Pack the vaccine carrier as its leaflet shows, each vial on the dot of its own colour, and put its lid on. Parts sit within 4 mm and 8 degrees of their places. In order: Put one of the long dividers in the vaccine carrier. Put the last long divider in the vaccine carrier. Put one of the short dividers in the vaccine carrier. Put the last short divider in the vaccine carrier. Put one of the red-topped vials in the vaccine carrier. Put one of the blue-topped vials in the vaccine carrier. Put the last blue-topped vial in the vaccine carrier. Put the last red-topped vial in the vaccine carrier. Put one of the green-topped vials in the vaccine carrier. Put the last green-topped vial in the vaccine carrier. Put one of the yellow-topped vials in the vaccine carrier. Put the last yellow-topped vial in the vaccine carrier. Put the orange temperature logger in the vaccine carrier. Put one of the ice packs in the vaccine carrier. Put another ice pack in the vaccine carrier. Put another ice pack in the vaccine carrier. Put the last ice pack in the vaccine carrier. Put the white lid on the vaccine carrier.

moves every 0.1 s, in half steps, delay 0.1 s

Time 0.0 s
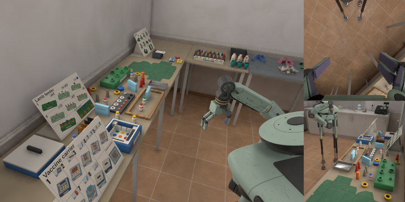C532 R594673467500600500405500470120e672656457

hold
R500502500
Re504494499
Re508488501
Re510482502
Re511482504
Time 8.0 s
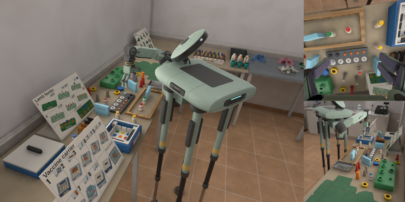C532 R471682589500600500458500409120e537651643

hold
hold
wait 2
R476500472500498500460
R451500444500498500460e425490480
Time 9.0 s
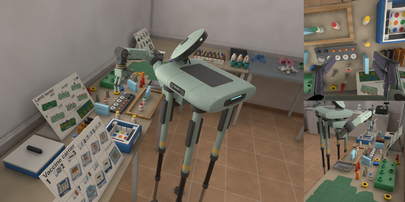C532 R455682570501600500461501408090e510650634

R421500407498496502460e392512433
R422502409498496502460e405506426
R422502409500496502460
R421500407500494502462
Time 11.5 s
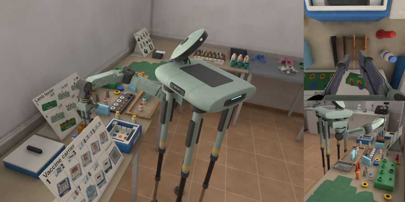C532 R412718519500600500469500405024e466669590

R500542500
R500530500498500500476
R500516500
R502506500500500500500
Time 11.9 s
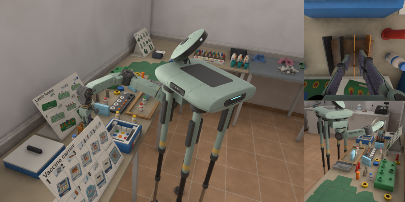C532 R412726519500600500469500405023e465673592

R502500500
hold
hold
hold
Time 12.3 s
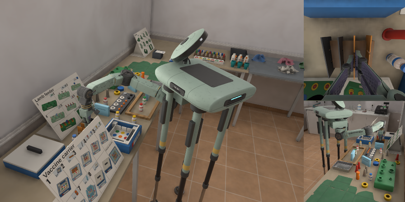C532 R412726519500600500469500405003e465673592

hold
R500494500
R500468500
R502436500500502500500
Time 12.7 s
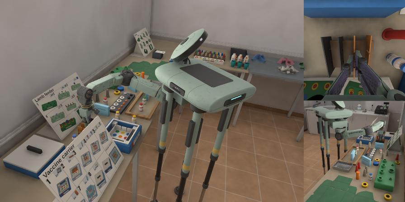C532 R412724519500600500469500405002e465671591

R513416495500512500500
R529414492500526500500e519446492
R551434488500548500500
R570456485500566500500e519466513
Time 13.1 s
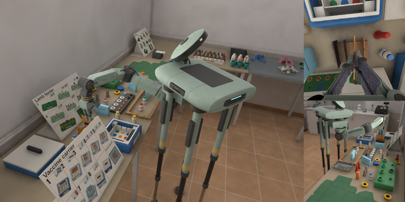C532 R418708517499600500452500413002e469661591

R580474481500574498500e514484518
R582486480500576498500e507496517
R580494481500576498500e505500515
R580500481500576498500e500506512
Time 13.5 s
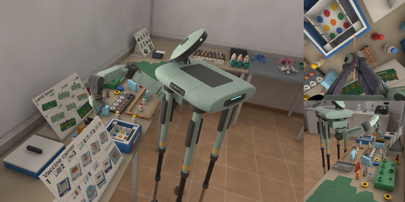C532 R435704514499600500413499450002e471659595

R578500481500576498500e501504508
R580502481500576498500e507492507
R580506481500574498500e503498504
R576510482500572498500e494510501
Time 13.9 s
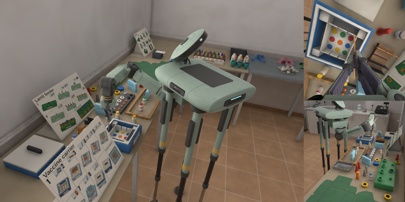C532 R451704510499600500400499502002e472659596

R556524485500556498500e486528499
R533532492500534498500e488526500
R516524497500516498500
R504508499
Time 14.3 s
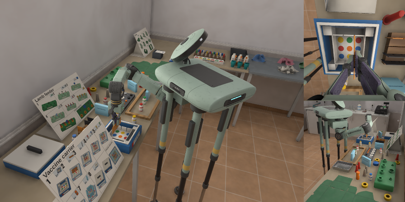C532 R460709508500600500405500530002e470663596

hold
hold
R500512500
R500524500
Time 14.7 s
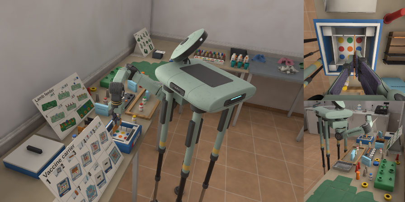C532 R460710508500600500405500530002e470663596

R500530502
R500526502
R500520500
R500520500
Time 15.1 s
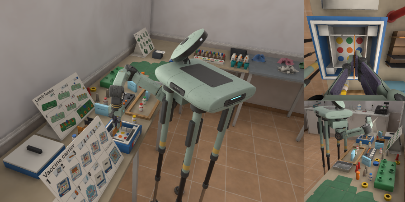C532 R460716508500600500405500530002e469665597

R500522500
R500524500
R500514500
hold
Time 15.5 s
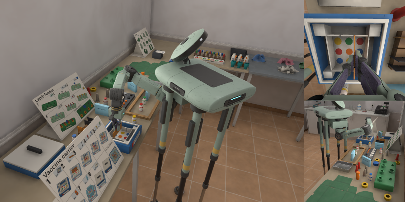C532 R460720508500600500405500530002e469667597

R500500500
hold
R500502500
R500510500
R500518500
R500520500
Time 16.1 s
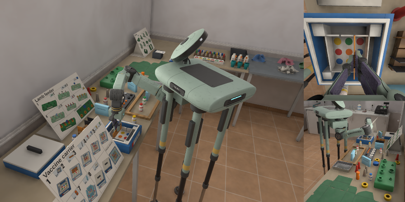C532 R460721508500600500405500530002e469668597

R500518500
R500512500
R500504500500500500510
R500500500500500500508
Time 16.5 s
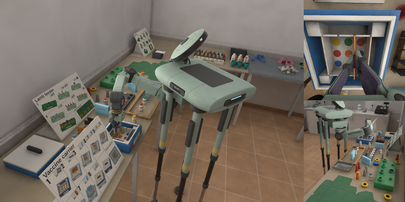C532 R460724508500600500405500530002e468669598

hold
hold
R500494500
R500464500500502500500
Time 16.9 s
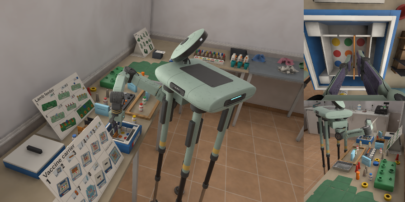C532 R460724508500600500405500530014e468669598

R492432501500508502500
R466424502500530502500
R438440504500556500510
R419466503500572498500
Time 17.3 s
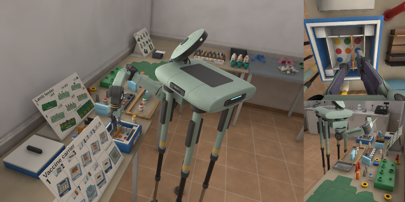C532 R455712508499600500410499544014e471661596

R411484505500578500500e492500479
R409494505500580502500e483518477
R409500505500582500500e485514474
R407502505500582500500
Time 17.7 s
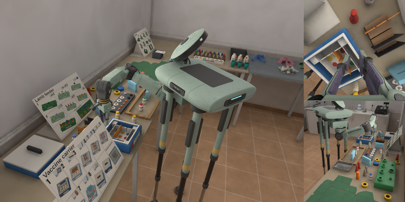C532 R437708509500600500448500586024e469662591

R411502503500580502500
R411502503500580502500
R413504504500578502500
R432512505500562502500
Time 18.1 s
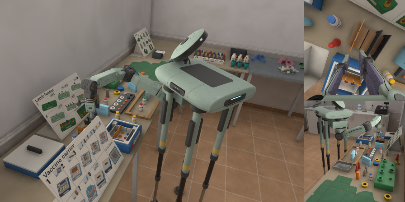C532 R418708510501600500504500600024e467662583

R450520503501546504500
R474518501500524502500
R490508500
hold
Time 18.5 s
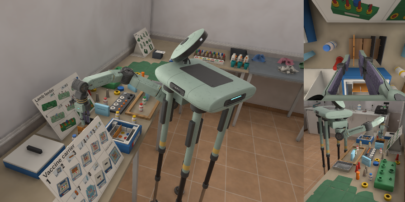C532 R409711510501600500532499595024e465663579

hold
R502524500
R502548498500500502500
R502560498
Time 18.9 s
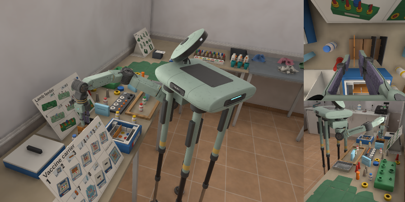C532 R409715510500600500531500595024e465665580

R500554500
R500542502
R500530500498500500476
R500518500
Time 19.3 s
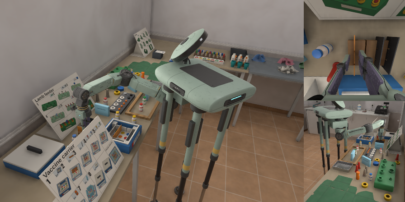C532 R410725510500600500531500595024e464669582

R500506500500500500500
hold
hold
hold
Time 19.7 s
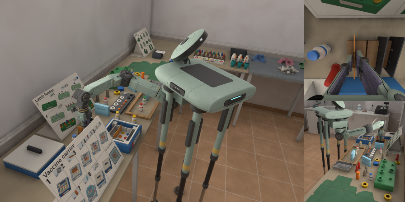C532 R410726510500600500531500595003e464669582

hold
hold
R500494500
R500466500
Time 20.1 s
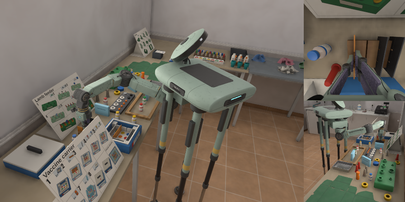C532 R410726510500600500531500595002e464669582

R502434500500498500500
R516412499500488500500
R536412495500474500500
R562434494500452500500
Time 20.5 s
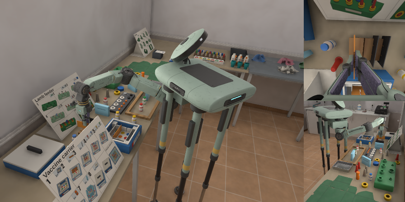C532 R413710510499600500523500597002e466662582

R586458492502434500500
R600476491502426498500
R604488490502422498500
R600498489500422498500
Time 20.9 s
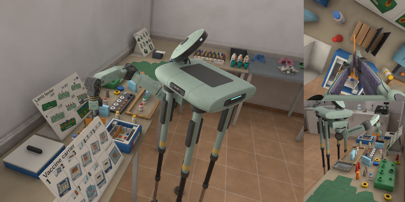C532 R435703508499600500466499594002e470658589

R602502489500422498500e501516526
R604502490500422498500
R602502491502424498500
R602506489502422498500
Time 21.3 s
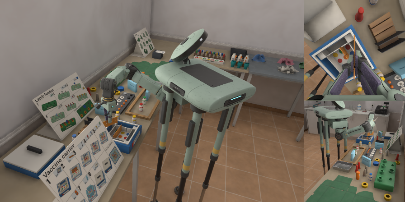C532 R453704506499600500426499567002e470661593

R596512490502426498500
R572524492500446498500
R546534495499466496500
R520526496
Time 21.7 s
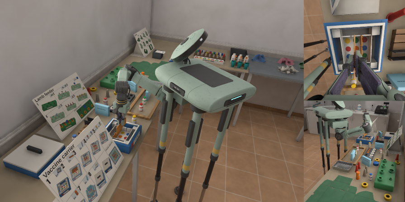C532 R469708505499600500405499532002e469664594

R506512499500496498500
hold
hold
R498512500
R498524502
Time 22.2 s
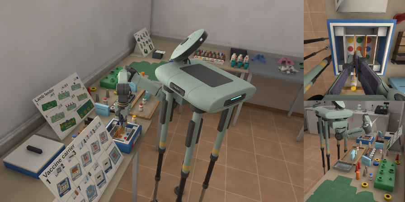C532 R469709505500600500405500531002e468666594

R500528502
R500526502
R498522502e494518503
R498520502
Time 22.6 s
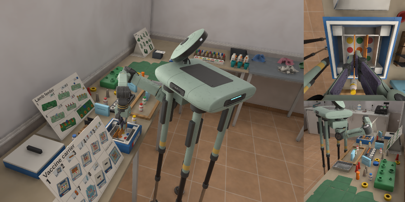C532 R469716505500600500405500531002e467669595

R500522500
R500522500
R500514500
R500506500
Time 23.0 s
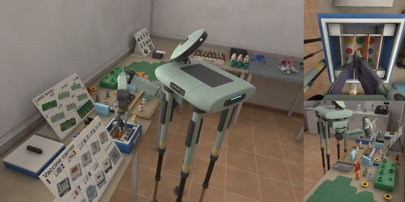C532 R469720505500600500405500531002e467671595

hold
hold
R500508500
R500516500
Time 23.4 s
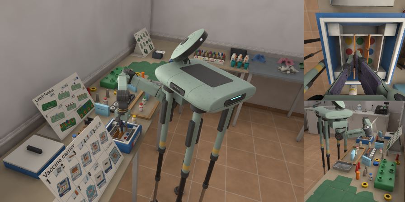C532 R469720505500600500405500531002e466671595

R500522500
R500518500
R502512500
R502504500500498500510
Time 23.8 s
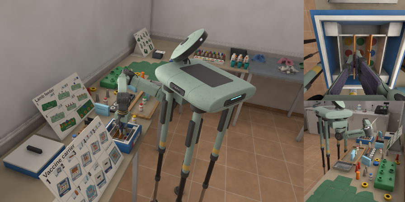C532 R469724505500600500405500531002e466673595

R500500500500498500508
hold
hold
R500494500
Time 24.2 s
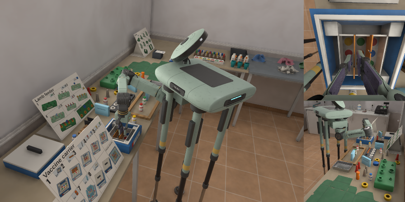C532 R469724505500600500405500530014e466673595

R500464500
R493432503500494500500
R464424515500472502500
R434440527500446500510
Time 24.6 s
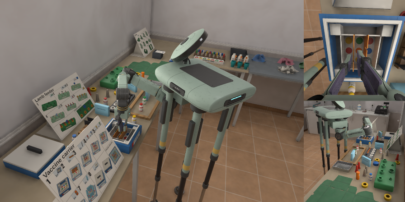C532 R466713506499600500402500522014e467669595

R413464537500428500500e508500519
R406484540500422500500e508500519
R400494541500418502500e509494517
R400500541500418502500e502506510
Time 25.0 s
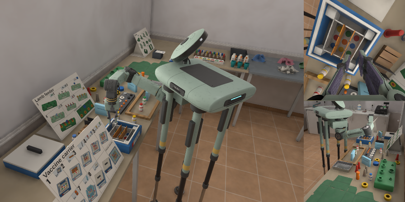C532 R447708514500600499405500468024e469669599

R402502541500418502500e503498506
R402502541500418502500e500500500
R404500539500420502500e495508493
R407504538500424502500
